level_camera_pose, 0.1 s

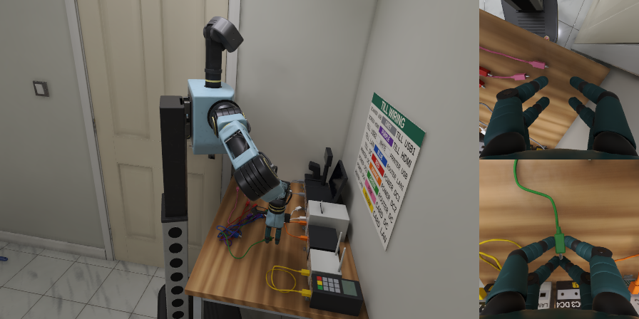R 169 733 897, 0 100 0, 21 0 98, 7, tips 18 -11 130, 19 13 131, -19 5 132, -19 -4 132. L 48 700 1414, 0 100 0, -22 0 98, 31, tips 18 23 131, 19 -24 131, -19 -23 131, -19 23 131. Base. Camera 798, 2 41 91, 100 -6 0
R542683474500600500521500598007t500500500i500500500m500500500r500500500 L512675604500600500478500598031t500500500i500500500m500500500r500500500 B500500500

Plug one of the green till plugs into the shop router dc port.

R544691462500600500543500591000t501526485i500459469m500460465r500541464 L512675604500600500478500598030t500500499m500500501
